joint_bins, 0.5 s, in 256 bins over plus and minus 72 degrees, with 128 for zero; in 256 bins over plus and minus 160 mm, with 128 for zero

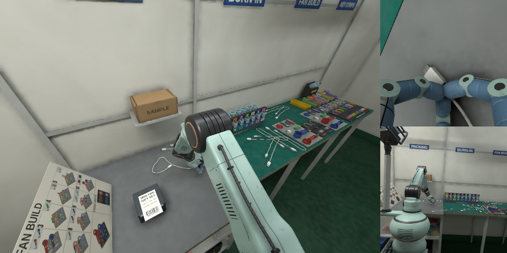R joints 3 47 92 -53 41 -54, 532 -163 10, 5 -53 -84, -6 84 -54, 0, tips 0 -7 131, 8 4 132, -8 4 132. Torso joints 266. Base. Camera 51 169 731, 71 -38 -59, -47 -88 0

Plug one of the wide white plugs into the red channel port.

125 122 130 132 132 125 0 128 128 128 127 127 127 129 128 127 128 128 128 128
